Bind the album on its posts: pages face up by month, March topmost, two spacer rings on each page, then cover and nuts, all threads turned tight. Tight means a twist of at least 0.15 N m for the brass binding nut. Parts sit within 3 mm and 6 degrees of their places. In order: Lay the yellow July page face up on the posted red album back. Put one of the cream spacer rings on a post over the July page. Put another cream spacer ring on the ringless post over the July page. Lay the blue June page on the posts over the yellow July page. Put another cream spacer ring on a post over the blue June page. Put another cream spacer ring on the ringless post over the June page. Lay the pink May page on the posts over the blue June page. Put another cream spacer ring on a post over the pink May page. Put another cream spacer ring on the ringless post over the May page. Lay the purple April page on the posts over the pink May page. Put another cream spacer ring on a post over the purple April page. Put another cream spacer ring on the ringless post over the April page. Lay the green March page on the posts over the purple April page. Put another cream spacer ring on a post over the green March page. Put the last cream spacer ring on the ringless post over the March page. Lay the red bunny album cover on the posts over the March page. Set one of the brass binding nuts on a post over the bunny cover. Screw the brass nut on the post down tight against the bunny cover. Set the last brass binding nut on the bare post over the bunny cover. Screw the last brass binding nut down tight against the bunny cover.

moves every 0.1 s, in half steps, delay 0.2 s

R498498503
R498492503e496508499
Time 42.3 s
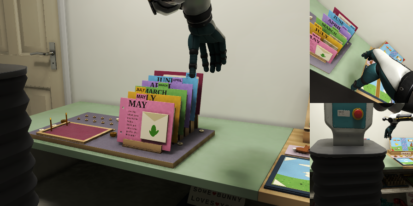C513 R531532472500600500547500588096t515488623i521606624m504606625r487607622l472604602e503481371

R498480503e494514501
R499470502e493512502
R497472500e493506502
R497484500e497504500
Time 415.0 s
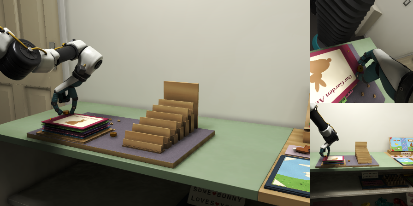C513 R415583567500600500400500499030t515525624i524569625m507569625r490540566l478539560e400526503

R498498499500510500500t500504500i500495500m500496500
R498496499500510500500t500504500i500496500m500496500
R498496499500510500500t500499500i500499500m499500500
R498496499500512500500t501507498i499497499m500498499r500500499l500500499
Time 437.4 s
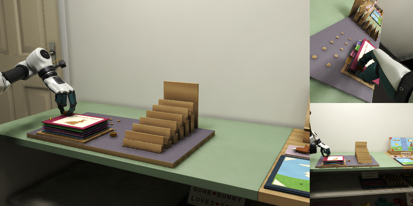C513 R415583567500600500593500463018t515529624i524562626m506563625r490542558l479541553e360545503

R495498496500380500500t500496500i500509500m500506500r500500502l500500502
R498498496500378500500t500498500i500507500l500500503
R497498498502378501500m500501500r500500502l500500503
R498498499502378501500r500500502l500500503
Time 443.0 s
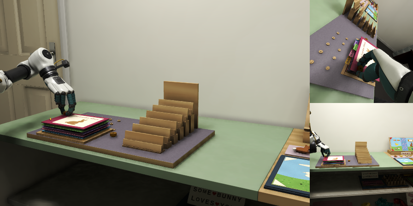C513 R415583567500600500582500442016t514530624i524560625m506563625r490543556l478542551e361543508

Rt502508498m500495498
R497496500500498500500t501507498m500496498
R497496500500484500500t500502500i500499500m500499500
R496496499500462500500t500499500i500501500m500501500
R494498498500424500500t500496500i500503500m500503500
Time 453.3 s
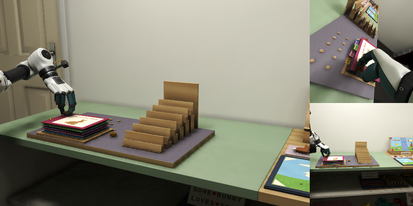C513 R415583567500600500586500449019t513529624i525562625m506564625r490541557l478541552e361544508

R496498499500424500500t501495500i499506500r499501504l501499504
R497498498500412500500m500504500r500500505l500499503
R498498499500408500500l500499505
R498496499500430500500t501500501i500501501r500500502
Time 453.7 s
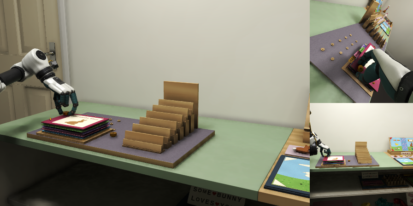C513 R415583567500600500599500489029t514525624i524569625m506569625r490541561l478540555e360545496

Rm501500501r500500502l501500504
R499498502502490501500r500500502
R498498503m500499500r500500502
Rr500500502
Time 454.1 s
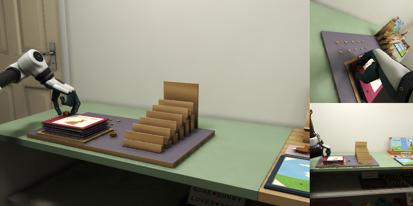C513 R415583567500600500598500520030t515524624i524570626m507570626r490541564l479539559e363545487

Rt500509500i500493500m500491500r500499502
R498498499t500511500m500489500
R498498499500502500500t500505500i500493500m500495500
Rt500502499i500495499m500498499
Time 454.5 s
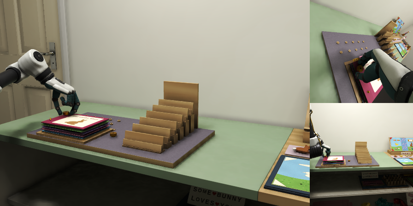C513 R415583567500600500598500520020t515530625i524565626m506563626r490540566l479539560e363545487

R500500500t501514496i499493498m500494497r500500498l500500499
R500500500500502500500t502524491i498489496m499488495r500500497l500500497
Rt502523492i498491497m499489496
R497498500498504499500t503524491i498490496r500500497
R499498502498508499500t503526490i498488496m500488495r500500497l501501498
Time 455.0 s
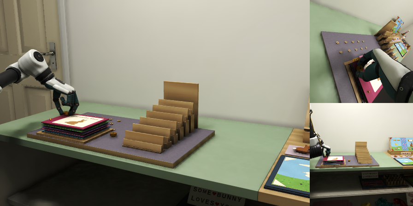C513 R415583567499600500598500519015t515531624i524561625m506561625r490540564l479540558e363545487

R500498500500516500500t503527489l501501498
R500498500500526500500t504527489m500487494r500500497l501501498
R498498499500544500500t504527490r500500497l500500498
R497498500500560500500t505526490i498489496m499488495l500500498
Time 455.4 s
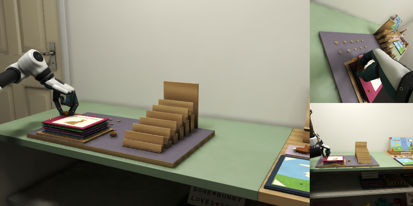C513 R415583567500600500599500512014t514532624i524561625m506561625r491540561l479540555e362545490

R499498502500570500500t505524491i498490496r500501498l500500498
R499498502500572500500t505523491m499489495r499501498l500500498
R500498500498570499500t507522492i498491497l500501498
R498498499500562500500r499501499
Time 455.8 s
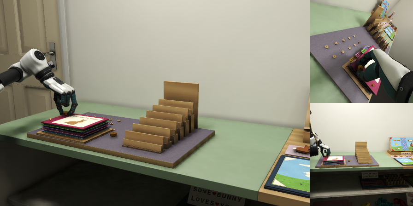C513 R415583567500600500596500473014t512532624i524560625m506562625r491540558l479541553e360545501

R498498499500540500500t509523492l500501499
hold
Rt510523492r500502499
hold
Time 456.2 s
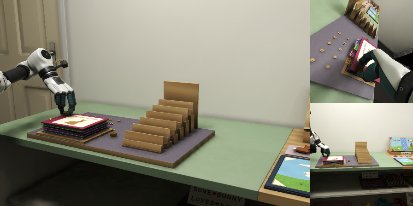C513 R415583567500600500582500443014t511532624i524560625m506562625r490541557l478542551e361543508

Rt509521493i498492497m500490496
R500498500500498500500t504510498i499496499m500495499r500499500
R500498500500494500500t499500500i500501500m500501500
R500498500500482500500t499498500i500502500m500503500
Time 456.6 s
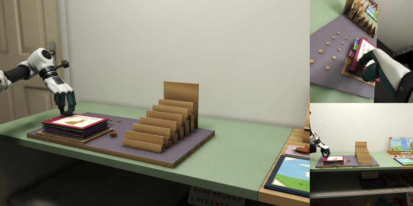C513 R415583567500600500582500443015t512532624i524561625m506562625r490543556l478542551e361543508

R497498500500466500500t499496500i500504500m500505500
R497498500500446500500t501493499i500508500m500508500r500499503l500499501
R496498499500428500500t503494500i500509500m500508500r500499504l501498505
R497498498500414500500t503497500i499508500m501507500r500499508l500499504
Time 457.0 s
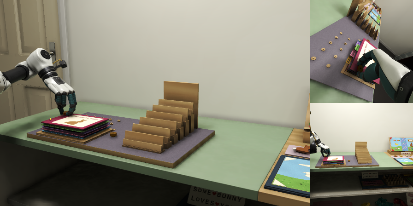C513 R415583567500600500590500456021t511528624i524563625m506565625r490542556l478542551e360544504

R498498499500412500500i499506500m501505500l500499503
R498496499501434498500t501501500l500500502
R499496502501466498500t501501500r500500502
Ri500497500m500497500r500500502l500500502
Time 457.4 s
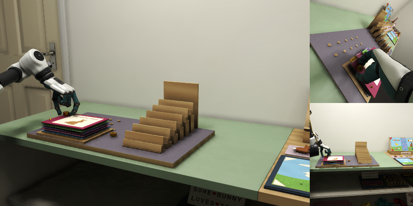C513 R415583567500600499600500508034t514524624i523573625m506573625r490540564l478540555e362545489

Ri500496500m500496500
R497498500l500500502
Rt500508500i500494500m500494500l501499502
R498498499t500511500i500490500m500489500
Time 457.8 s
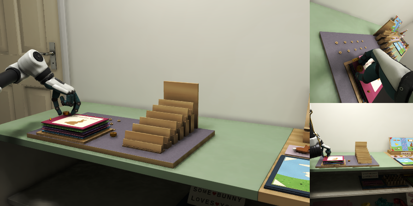C513 R415583567500600500599500517031t515524624i523570625m507571625r490540566l478540557e362545488

R500498500i500490500
R500498500500502500500t501504499i500500499m500500499r500500499
Rt502514494i499498498m499497497r500500497l500501498
R499500502500502500500t503525490i498493497m499492495l501500497
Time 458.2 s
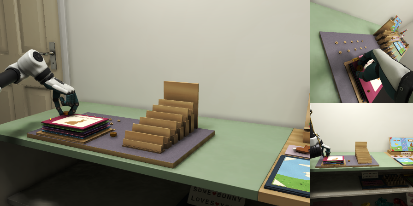C513 R415583567500600500599500517018t515530625i524562625m507562626r490540566l479539559e362545488

R499498502500502500500t503527488i498490496m499490495r500500497
R502496501500504500500t503527489i499487496m500488495r500500497l501501498
R502496501500508500500i499487496r500500497l500500498
R502496501500514500500t502527489r500500497l500500498
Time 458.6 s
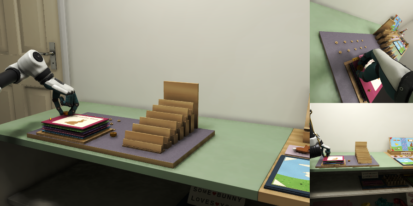C513 R414583567500600500599500515015t516533623i523563624m506563624r490540563l479539556e362545488

R500496500500526500500m499489496r500500497l500500498
R500496500498544499500l500501498
R500496500498558499500i498490496r500501497l500501498
R500498500498566499500
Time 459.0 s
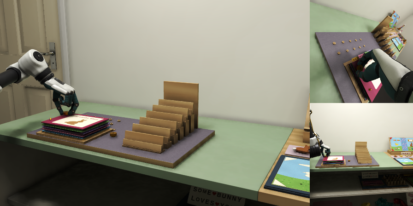C513 R415583567499600500600501503015t515532624i524561624m507562624r490540559l479540554e361546493

R498498499500568500500
R500496497500568500500t507527489i498492498m499487494r500501499l500501499
R500496497500560500500
R500496497498538499500
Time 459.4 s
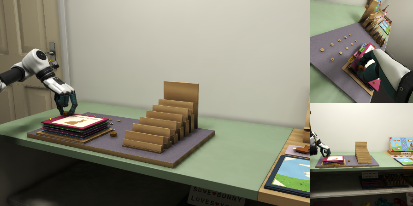C513 R415583567500600501590501456014t511533623i524560624m506563624r490541557l478541552e360544504

Rt509527489i498491496r499501499l500501499
hold
hold
R499496494500496500500t507518494i499495498m500491496
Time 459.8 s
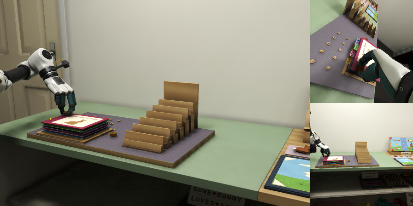C513 R415583568500600500582500442013t510533623i524559624m505563624r490542556l478542551e361543509

R498496496500490500500t502504499i500499500m500498499
R498496496500478500500t500498500i500501500m500502500
R498496496500462500500t500497500i500504500m500504500
R497496498500440500500t500494500i500506500m500506500r500499501l500499501
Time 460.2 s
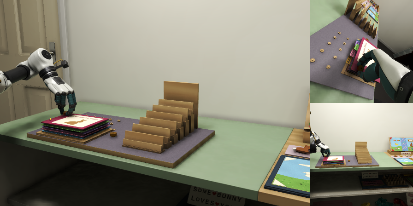C513 R415583567500600500585500448016t510531623i524560624m505564624r490542556l478542551e361544507

R496496499500422500500t503493500i500508501r500499504l500498503
R498496499500412500500t504494501m501502501l501498505
R498498499501414498500t504498501r500499507l501497504
R500496500501442498500m501500501l501499505
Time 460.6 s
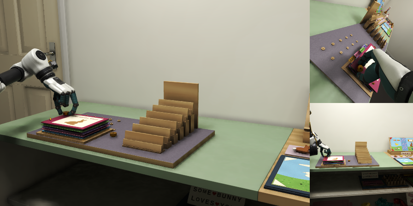C513 R415583567500600500600500491030t512524624i524568625m505569624r490541559l478540554e360545495

R497498500r500500504
Rr500500502l500501503
Rt501500500r500500502l500500502
hold
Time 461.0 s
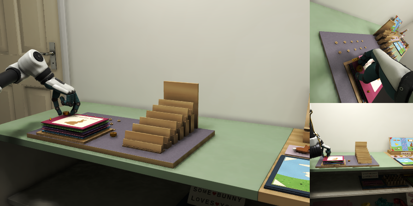C513 R415583567500600500599500517030t514524624i524569625m506569625r490541565l478539558e362545488

hold
Rt500506500i500496501m500494500
Rt500511500i500490501m500489500
R497498500500502500500t500506500i500494500m500495500
Rt501508498i499497499m500497499r500500499l501500499
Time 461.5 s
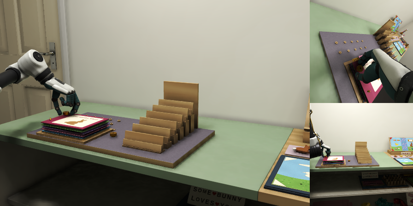C513 R415583567500600500599500517026t515527624i524568625m506567625r490540566l478539560e362545488

Rt502517494i498496497m499494496r500500497l501500497
R499498502500502500500t503527489i498490496m499488494
R499498502500504500500t503527489i498488496m499487494r500500497
R502496501500506500500t503527489i498487496m500486494r500500497l501501497
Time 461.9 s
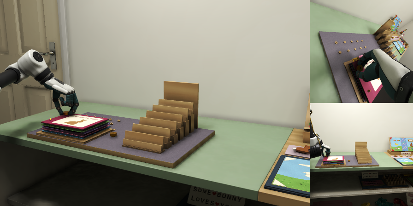C513 R414583567500600500599500516016t515532624i523563625m506562625r490540564l479539558e362545488

R502496501500512500500i498487496
R500496500500522500500t504527489r500500497
R499496502500540500500t504528488r500501497l500500498
R499496502500556500500
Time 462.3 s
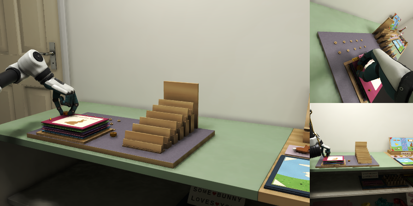C513 R415583567500600500599500510015t514532624i524562625m507562624r490540561l479540555e361546490

R499496502500566500500t506528488i498489496r500501497l500500498
R499496502498568499500
R498498499498568499500
R498496499500562500500t510527489r500501499l500501499
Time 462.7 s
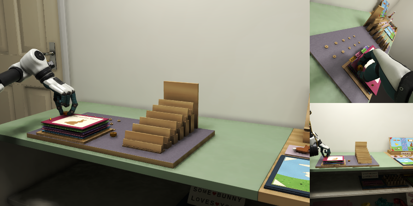C513 R415583567500600501597500474014t510533623i524561624m507562625r490541558l479540553e360545501

R500496497500542500500
hold
Rt513527489i498491497m498485493r499501499l500501499
hold
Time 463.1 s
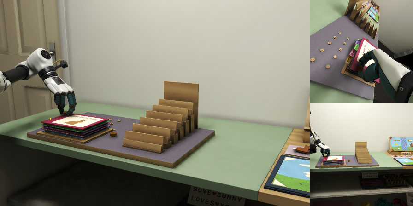C513 R415583567500600500582500443014t509533623i524560624m508563625r490542557l478541551e361543508

hold
R500496500500496500500t506514496i499495498m499493497
R500496500500490500500t499500500i500499500m501500500r501500500l500499501
R500496500500476500500t499498500i500502500m501503500
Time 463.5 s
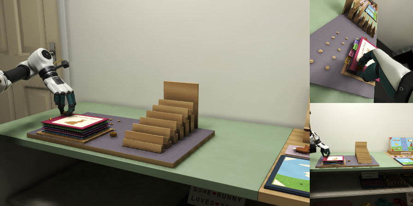C513 R415583567500600500582500442014t511532624i524561625m507562625r490543556l478542551e361543508

R498498499500460500500t499496500i500504500m501505500
R497498500500440500500t501493500i500507500m500507500r500499502l501500501
R496498499500422500500t503493500m499505501r499499504l501499504
R496496499500414500500t504496501i499504501r500497505l501499503
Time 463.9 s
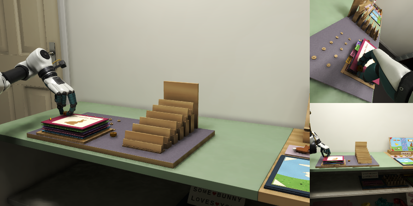C513 R415583567500600500591500458021t510529624i524564625m508566625r491543556l478541552e360545502

R498498499500416500500t503499500r500499506l501498503
R500498500503444500500t502501500r500500504l500499504
Rr500500504
hold
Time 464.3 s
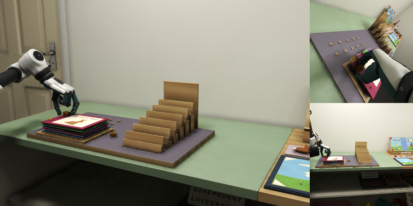C513 R415583567500600499599500511031t514524624i524569625m507569625r490540562l479539555e362545488

R498498503500500500500m499501500r500500502l501500502
hold
R497498500
Rt501511500i500489500m500489500
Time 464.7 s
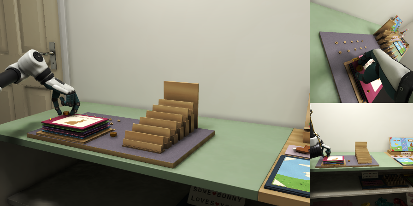C513 R415583567500600500599500517030t514524624i523569626m506569625r490540565l479539559e362545488

Rt501507499i500496499m501497499
R499498502500502500500t502518495i499491497m500491497r500500497l500500498
Rt503527489i498487495m500488494
R499496502500502500500t502525490l501500497
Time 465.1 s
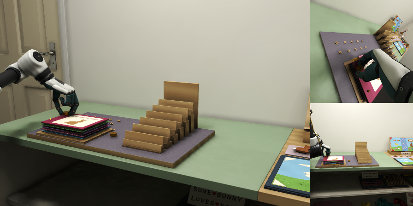C513 R415583567500600500599500516018t515531624i523563625m506564624r490541565l479539559e362545488

R500496500498502499500t502525490r500500497l501501497
Rt501520493i499490497m499490497
R499496502500504500500r500500497l500500498
R500496500500510500500t501524491i498489497m499489496r500500497l500500498
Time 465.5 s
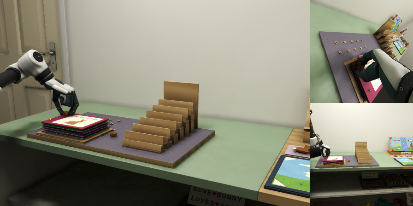C513 R415583567500600500599500515015t516532623i524562625m506562624r490541561l479540555e362545488

R500496500500518500500t502526490i498489496m500489495l500500498
R499496502500530500500t502527489i498487496m500487494r500501497l500501498
R499498502500548500500t503529488i498486495m500486494l500501498
R497498500500560500500
